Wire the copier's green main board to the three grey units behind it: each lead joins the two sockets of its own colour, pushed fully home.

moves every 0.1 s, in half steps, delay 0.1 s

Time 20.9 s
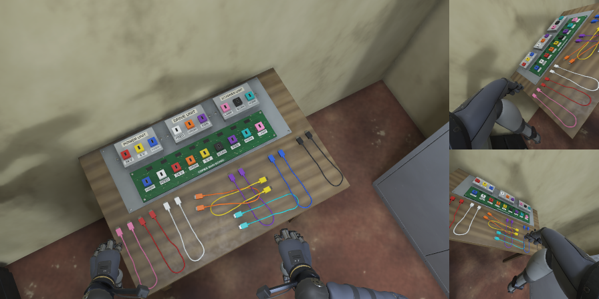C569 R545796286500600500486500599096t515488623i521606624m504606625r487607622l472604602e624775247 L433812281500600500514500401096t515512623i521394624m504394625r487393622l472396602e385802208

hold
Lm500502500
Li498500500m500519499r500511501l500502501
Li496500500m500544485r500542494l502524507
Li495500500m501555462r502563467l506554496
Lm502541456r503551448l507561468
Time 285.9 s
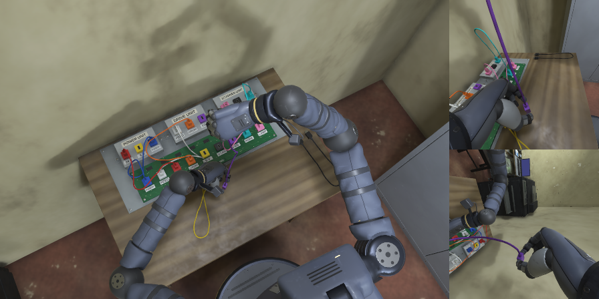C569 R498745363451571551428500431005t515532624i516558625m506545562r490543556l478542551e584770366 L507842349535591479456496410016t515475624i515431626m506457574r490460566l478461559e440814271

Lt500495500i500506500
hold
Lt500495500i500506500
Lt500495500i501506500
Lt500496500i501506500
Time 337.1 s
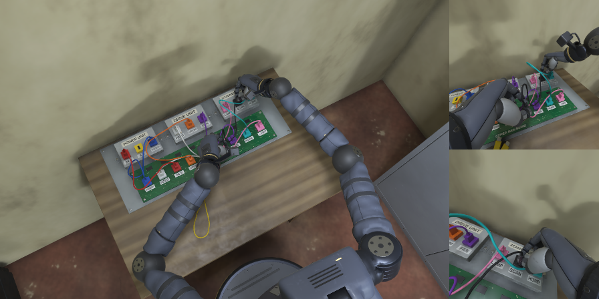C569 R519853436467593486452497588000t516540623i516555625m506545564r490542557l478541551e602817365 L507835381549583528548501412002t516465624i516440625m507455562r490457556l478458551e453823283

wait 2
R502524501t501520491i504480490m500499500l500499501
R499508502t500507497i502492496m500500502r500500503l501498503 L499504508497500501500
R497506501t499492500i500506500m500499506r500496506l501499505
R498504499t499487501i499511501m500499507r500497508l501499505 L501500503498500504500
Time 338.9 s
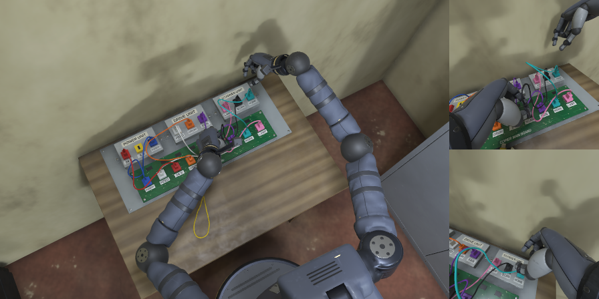C569 R527821438463591480452499588014t515527624i515567625m507544574r490540566l479539560e607803369 L505838387540589522549500413002t516465624i516440625m507455562r490457556l478458551e455819289

R541484428495500506500 L497504512498500504500
R545502419497500507500 L497506512498500504500
R543520423495500506500 L495514511498500505500
R539534432495498506500 L495524511
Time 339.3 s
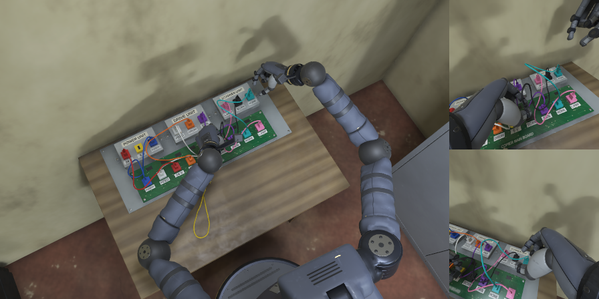C569 R535815423458588479453499588014t515527624i515567625m507544574r490540566l479539560e623808366 L504839389538590521549500413002t515465624i516440625m507455562r490457556l478458551e457818291

R532550442494498508500 L494542513498498504500
R529558449494498508500 L494554513e509514500
R527556455495498506500 L496554509499500502500
R524548460496500505500 L496548505
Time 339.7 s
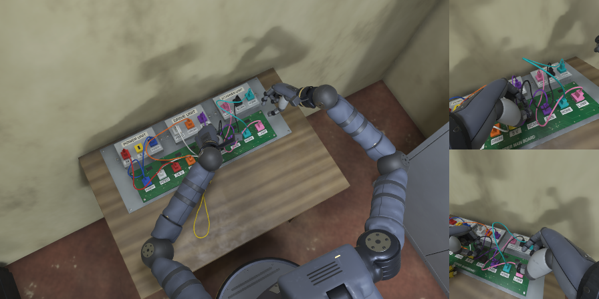C569 R543825410453585475452499588014t515527624i515567625m507544574r490540566l479539560e639816359 L503847392535592519549500413002t515465624i516440625m507455562r490457556l478458551e459820291

R516536470498500504500 L499532502
R510522483499500502500 L498518499
R504510491
R501504498
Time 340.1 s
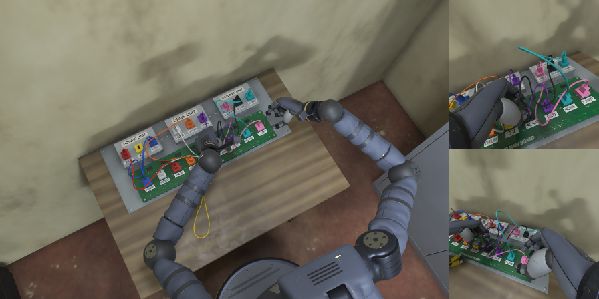C569 R547833403451583474452499588014t515527624i515567625m507544574r490540566l479539560e647819353 L502855393534592519549500413002t515465624i516440625m507455562r490457556l478458551e460823290

L500500500
R500500500
hold
L500500500
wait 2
L494502499
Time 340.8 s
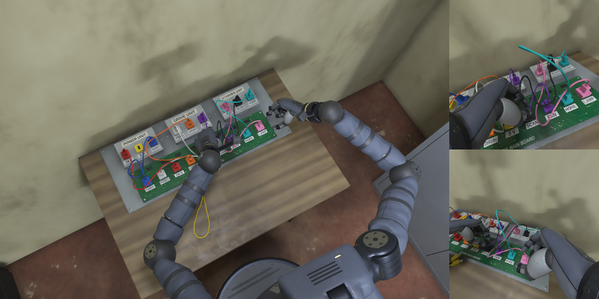C569 R547833403451583474452500588014t515527624i515567625m507544574r490540566l479539560e647819353 L502855393534592519549500413002t515465624i516440625m507455562r490457556l478458551e460823290

L489504500
L492510499
L498514499
L505510498
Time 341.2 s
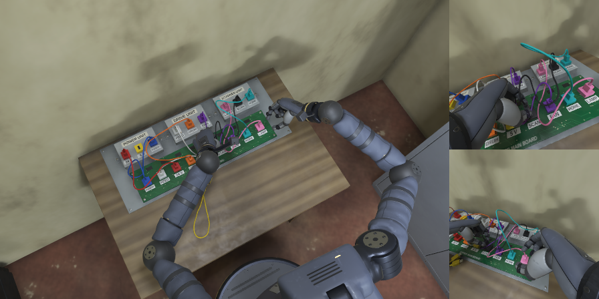C569 R547833403451583474452500588014t515527624i515567625m507544574r490540566l479539560e647819353 L500857393534592519549500413002t515465624i516440625m507455562r490457556l478458551e460823290

L512504497
L516500494
L518500495501502503500
L517500497
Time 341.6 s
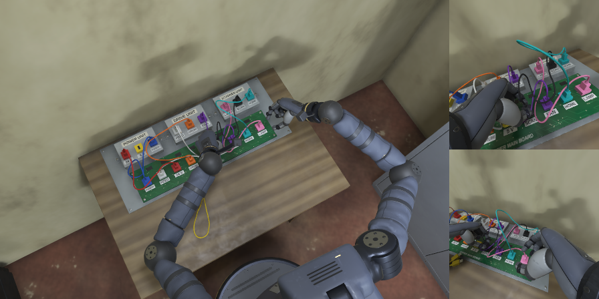C569 R547833403451583474452500588014t515527624i515567625m507544574r490540566l479539560e647819353 L503858392534592519549500413002t515465624i516440625m507455562r490457556l478458551e460825290

L515500496
L511500496
L503498499
L492498503
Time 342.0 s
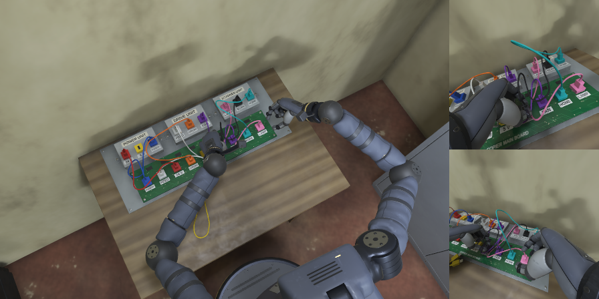C569 R547833403451583474452500588014t515527624i515567625m507544574r490540566l479539560e647819353 L506858391533592519548501412002t515465624i516440625m507455562r490457556l478458551e461825290

L482498505
L481498504
L483498503
hold
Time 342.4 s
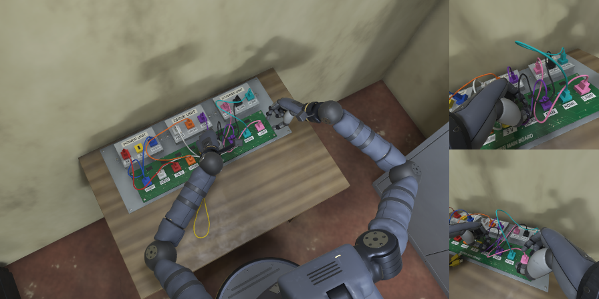C569 R547833403451583474452500588014t515527624i515567625m507544574r490540566l479539560e647819353 L502857392534592519548501412002t515465624i516440625m507455562r490457556l478458551e461825290

hold
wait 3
L500502500
L498506499499500502500
L499510497
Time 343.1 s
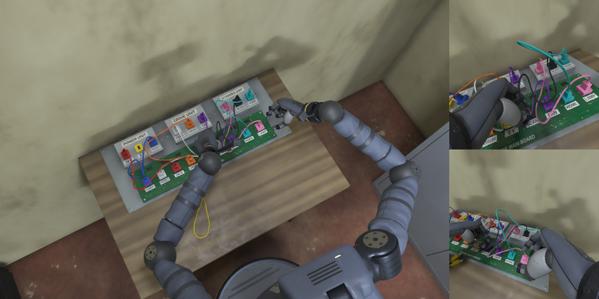C569 R547833403451583474452500588014t515527624i515567625m507544574r490540566l479539560e647819353 L502857392534592519548501412002t515465624i516440625m507455562r490457556l478458551e460824290

L501510498
L501512498
L499514497
L499514497
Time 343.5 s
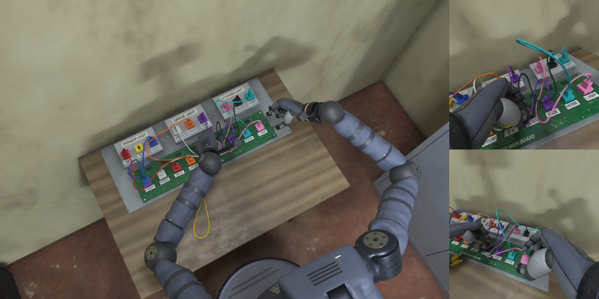C569 R547833403451583474452500588014t515527624i515567625m507544574r490540566l479539560e647819353 L502858392533592520548502412002t515465624i516440625m507455562r490457556l478458551e461825289

hold
hold
hold
hold
L499518497
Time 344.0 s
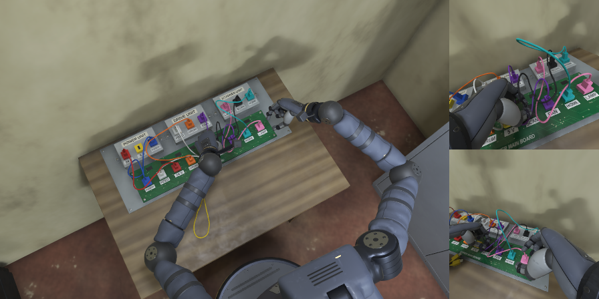C569 R547833403451583474452500588014t515527624i515567625m507544574r490540566l479539560e647819353 L502859392533592520548502412002t515465624i516440625m507455562r490457556l478458551e460825289

L499522497497500501500e498500499
L499524497
L499528497496498500500
L499532497
